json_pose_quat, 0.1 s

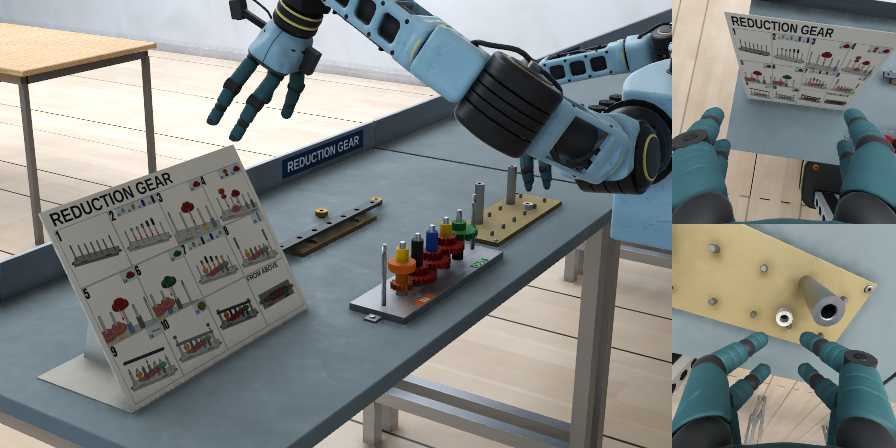R 469 -451 75, -16 -6 -99, 34 -94 0, 30, tips 19 -23 131, 19 23 131, -19 23 131, -19 -22 131. L 487 464 402, 47 6 -88, 13 -99 0, 112, tips 19 66 131, 19 -66 131, -19 -66 131, -19 66 131. Base. Camera -375 1531 733, 53 -78 -34, -83 -56 0
{"right": {"position": [0.469, -0.451, 0.075], "rotation": [0.016, 0.981, 0.173, -0.084], "gripper": 0.030, "thumb": [0.019, -0.023, 0.131], "index": [0.019, 0.023, 0.131], "middle": [-0.019, 0.023, 0.131], "ring": [-0.019, -0.022, 0.131]}, "left": {"position": [0.487, 0.464, 0.402], "rotation": [0.016, -0.968, -0.065, -0.242], "gripper": 0.112, "thumb": [0.019, 0.066, 0.131], "index": [0.019, -0.066, 0.131], "middle": [-0.019, -0.066, 0.131], "ring": [-0.019, 0.066, 0.131]}, "base": [0.000, 0.000, 0.000]}

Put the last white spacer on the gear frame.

{"right": {"position": [0.469, -0.451, 0.062], "rotation": [0.012, 0.981, 0.173, -0.087], "middle": [-0.019, 0.022, 0.131]}, "left": {"rotation": [0.016, -0.968, -0.066, -0.242]}}
